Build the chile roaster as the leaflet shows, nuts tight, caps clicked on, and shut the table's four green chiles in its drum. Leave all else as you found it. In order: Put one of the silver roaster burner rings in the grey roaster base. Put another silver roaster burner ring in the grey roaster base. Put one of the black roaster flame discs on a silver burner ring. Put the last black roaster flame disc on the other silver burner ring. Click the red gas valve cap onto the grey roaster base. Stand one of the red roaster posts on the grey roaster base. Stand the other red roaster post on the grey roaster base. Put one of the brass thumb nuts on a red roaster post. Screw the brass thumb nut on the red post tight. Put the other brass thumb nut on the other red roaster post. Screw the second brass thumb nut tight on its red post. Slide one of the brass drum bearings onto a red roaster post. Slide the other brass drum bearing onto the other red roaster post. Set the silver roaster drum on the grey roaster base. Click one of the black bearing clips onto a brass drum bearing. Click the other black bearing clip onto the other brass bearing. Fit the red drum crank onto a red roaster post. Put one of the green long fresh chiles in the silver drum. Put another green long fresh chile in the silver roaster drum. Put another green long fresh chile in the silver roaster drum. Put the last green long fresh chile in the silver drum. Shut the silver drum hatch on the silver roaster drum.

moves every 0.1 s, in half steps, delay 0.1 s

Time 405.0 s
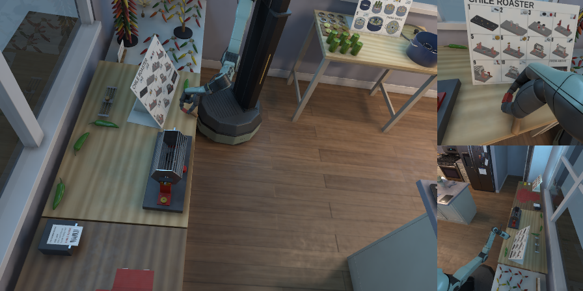C555 R501827527472586458417500555012t521534649i521577650m508553579r487551570e562811616

R510532515
R507534513
R505530509
R504518504
R502506500t501506499i501494499
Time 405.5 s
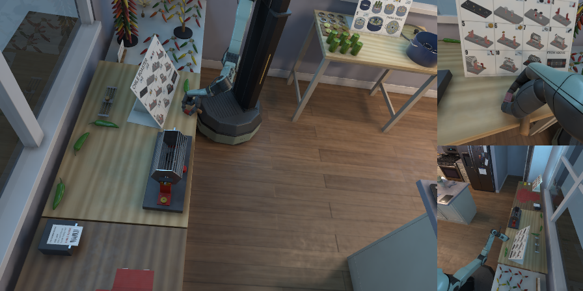C555 R504836531472587458417500555012t521534649i521577650m508553579r487551570e564815621

Rt500505499m500500501r500499501
Rt500506499m500500502r500499502
Rt500505499i500495499m500500501r500500501
R500502500t500502500i500498500r500501499
R500500500t500499500i500501500m500500499
hold
R500500500t500499500i500501500
Rt500499500i500501500
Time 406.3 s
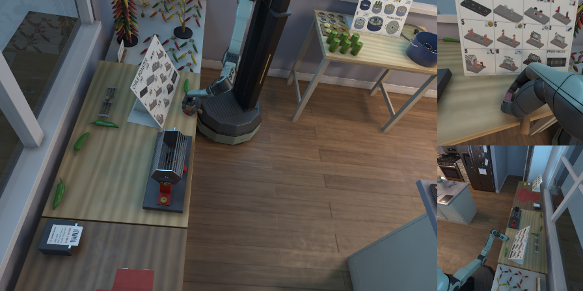C555 R504836531472587458417500555014t521533649i521578651m508553579r487551570e565816622

R498500502t500497500i499503500
Rt500493499i499507499m500500502r500499503
Rt499490499i499511499m500498504r500498506
Rt499494500i499510499m500497505r500499506
Rt499498500i500503500m500500507r500499506
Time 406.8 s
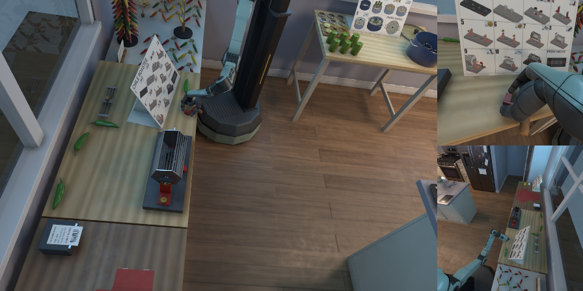C555 R504836532472587458417500555026t521525649i520588650m508552582r487549574e564816622

R500496500i500499500m500501506
R500478500t499501500
R502456502m500501502r500500501
R507446513i500499500
R513448526
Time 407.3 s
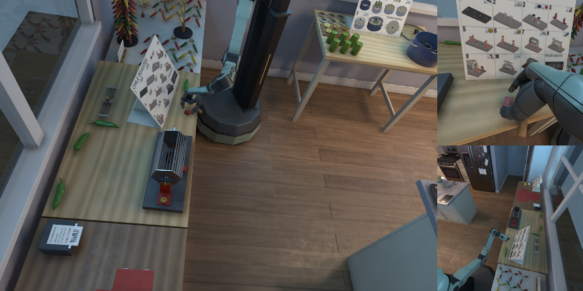C555 R504830532472587458417500555027t520525649i520589650m508552589r487549579e564815621

R516462534
R518476534
R514490522
R505498507500500500500
hold
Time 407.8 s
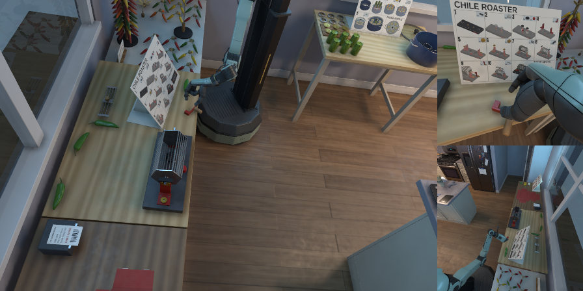C555 R508822539472586458416500555027t520525649i520588650m508552589r487549579e566817623

hold
hold
R500494500
R500482500e500484500
R500470500e500470502
R500460502e500460500
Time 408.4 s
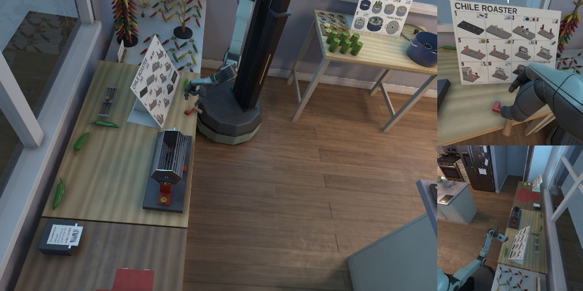C555 R508821539472586458416500555027t520525649i520588650m508552589r487549579e566816623

R500454502e500458498
R500450500e500456496
R500452500e500458498
R500456500e500460498
R500462500e500462500
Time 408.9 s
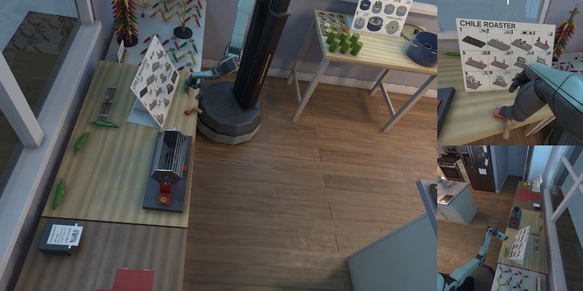C555 R508808539472586458417500555027t520525649i520588650m508552589r487549579e566804623

R500466500e500462502
R500464500e500460502
R500460500e500460502
R500458500e500460500
R500460500e500460500
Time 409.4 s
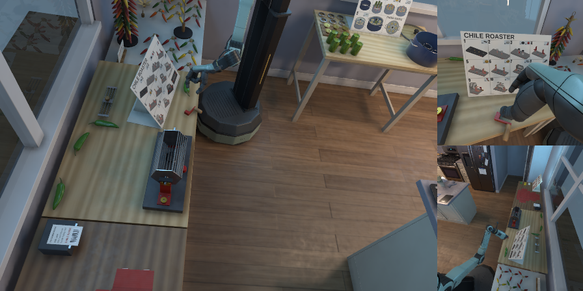C555 R508797539472586458416500555027t520525649i520588650m508552589r487549579e566793623

R500458500e500460500
R500462500e500462502
R500460500e500462500
R500464502e500462502
R500462500e500460502
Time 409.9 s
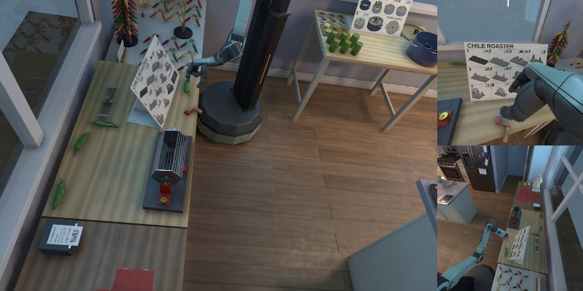C555 R508786539472586458416500555027t520525649i520588650m508552589r487549579e566782622

R500468500e502462504
R500478500e502470504
R500490500
hold
hold
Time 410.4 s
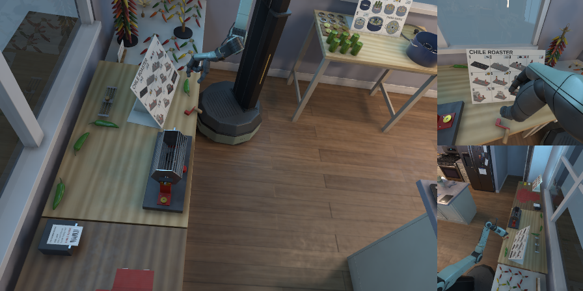C555 R508779539472586458417500555027t520525649i520588650m508552589r487549579e566774623

hold
hold
hold
B500500503
B500500508
B500500514
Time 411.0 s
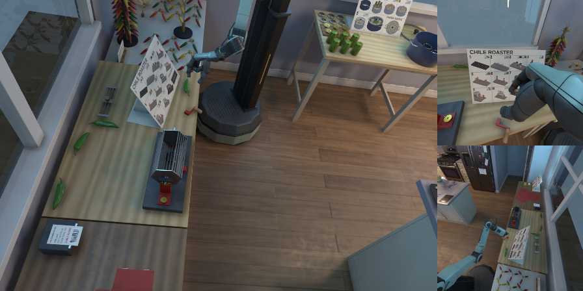C555 R508779539473586458416500555027t520525649i520588650m508552589r487549579e566774623

B500500520
B500500525
R502500500 B500500529
B500500533
B500500538
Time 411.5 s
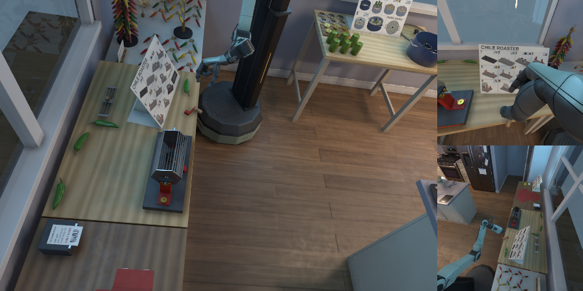C555 R523779532477586455412500547027t520525649i520588650m508552589r487549579e571774621

B500500543
B500500547
B500500550
B500500553
R502498501 B500500556
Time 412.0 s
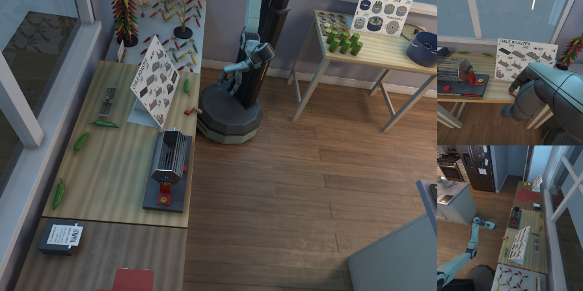C555 R552779521485586452405500531027t520525649i520588650m508552589r487549579e583774618

B500500560
B500500562
R500500500 B500500564
B500500566
R500500500 B500500568
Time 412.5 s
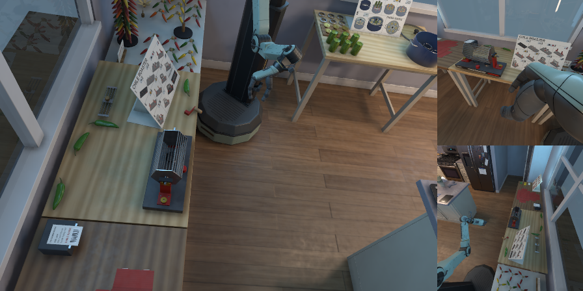C555 R592779516496586450400500508027t520525649i520588650m508552589r487549579e600774617

B500500569
B500500570
B500500570
B500500570
B500500569
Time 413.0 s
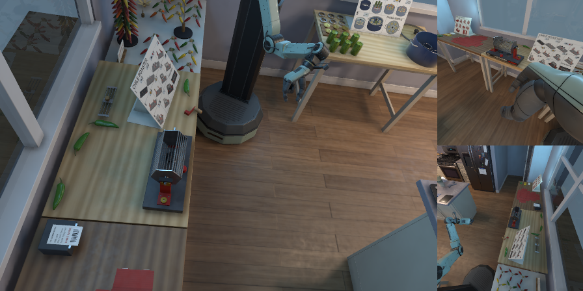C555 R638779521510586451402500481027t520525649i520588650m508552589r487549579e619774621

B500500569
B500500568
B500500566
B500500564
B500500562
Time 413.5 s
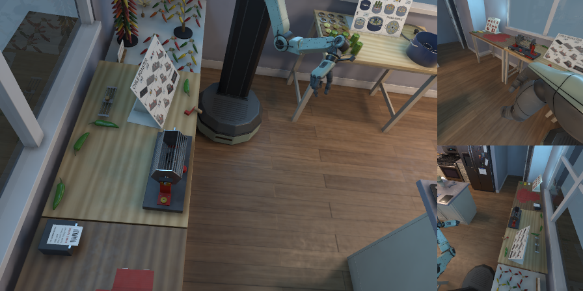C555 R676779536521586454409500458027t520525649i520588650m508552589r487549579e636774629

B500500559
B500500556
B500500553
B500500550
B500500546
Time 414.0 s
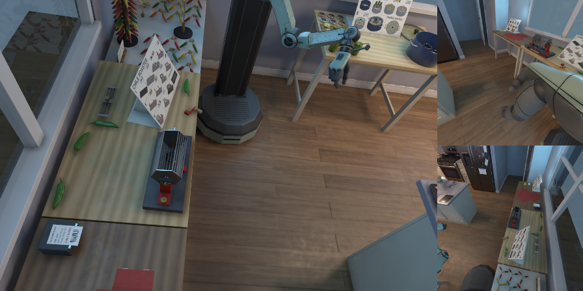C555 R711779560531586461422500438027t520525649i520588650m508552589r487549579e648774640

B500500542
B500500538
R498500498 B500500534
B500500528
B500500523
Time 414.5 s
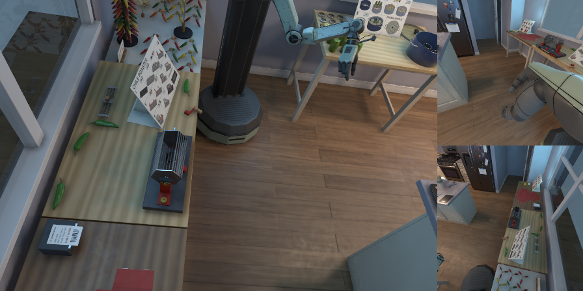C555 R728779579537586466432500427027t520525649i520588650m508552589r487549579e655774649

B500500519
B500500514
R498500498 B500500509
hold
B503500501
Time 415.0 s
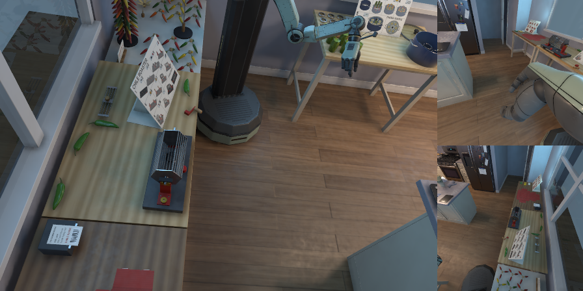C555 R734779586539586468436500423027t520525649i520588650m508552589r487549579e657774653

B508500500
B514500499
B520500499
B526500500
B531500500
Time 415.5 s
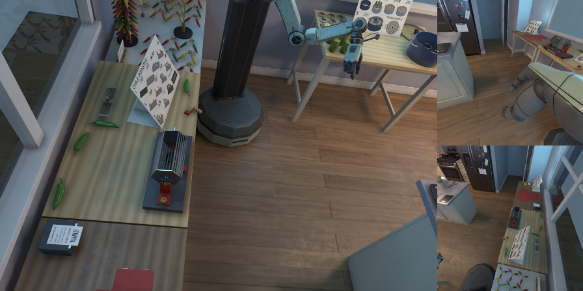C555 R736779579539586468436500423027t520525649i520588650m508552589r487549579e659774647

B536500500
B541500500
B546500500
B550500500
B554500500
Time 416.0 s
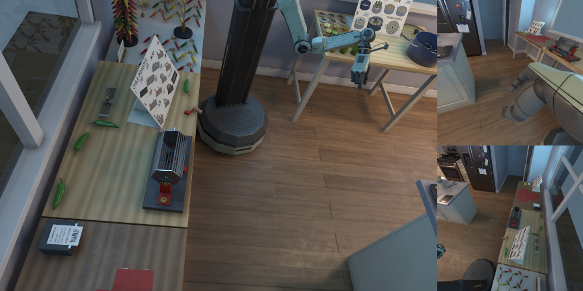C555 R743779558539586468436500423027t520525649i520588650m508552589r487549579e665774627

B557500500
B559500500
B562500500
B564500500
B564500501
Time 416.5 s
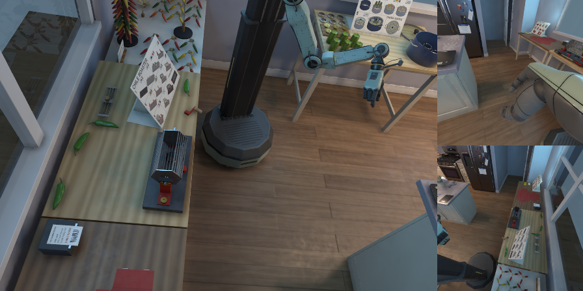C555 R752779527539586468436500423027t520525649i520588650m508552589r487549579e674774597

B564500501
R500498502 B565500500
B564500500
B562500500
B561500500
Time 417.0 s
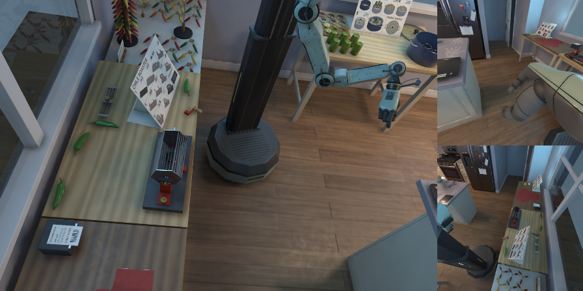C555 R763779493539586468436500423027t520525649i520588650m508552589r487549579e685774563

B559500500
B556500500
B552500500
B548500500
B544500500
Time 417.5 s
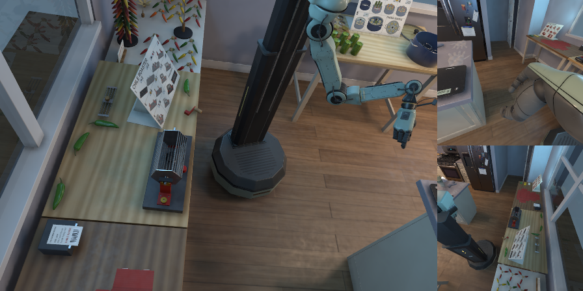C555 R773779463539587468436500423027t520525649i520588650m508552589r487549579e695774533

B539500500
B534500500
B529500500
B523500500
B517500500
